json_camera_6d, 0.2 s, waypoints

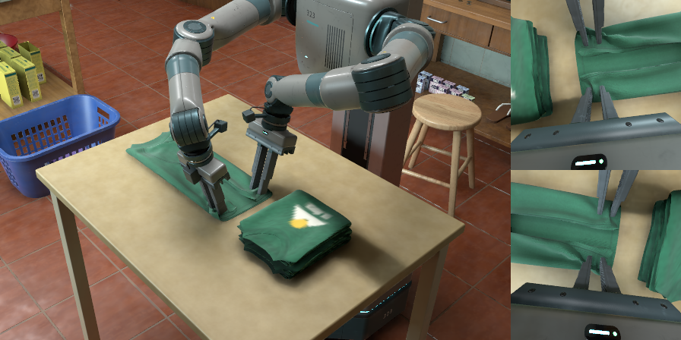R -92 87 1490, 20 69 69, 67 42 -61, 20. L 8 43 1555, -22 90 38, -67 -42 61, 19. Base. Camera 936, 1 -82 -57
{"right": {"position": [-0.092, 0.087, 1.490], "rotation": [0.717, -0.584, 0.381, 0.669, 0.421, -0.613], "gripper": 0.020}, "left": {"position": [0.008, 0.043, 1.555], "rotation": [-0.711, 0.116, -0.693, -0.668, -0.420, 0.615], "gripper": 0.019}, "base": [0.000, 0.000, 0.000]}

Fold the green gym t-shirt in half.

{"right": {"position": [-0.094, 0.089, 1.493], "rotation": [0.716, -0.589, 0.375, 0.668, 0.422, -0.613], "gripper": 0.017}, "left": {"position": [0.006, 0.044, 1.558], "rotation": [-0.711, 0.118, -0.693, -0.668, -0.421, 0.614], "gripper": 0.017}, "base": [0.000, 0.000, 0.000]}
